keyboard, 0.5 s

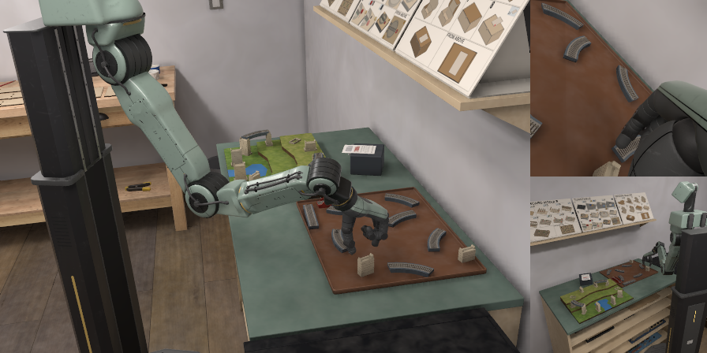R 201 789 1272, 0 100 0, 90 0 43, 31, tips 20 22 149, 19 91 150, 8 53 89, -14 48 79. Base. Camera 876, -3 42 91, 100 6 0

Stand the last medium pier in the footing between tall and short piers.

> d5 f3 s10 e1 x1
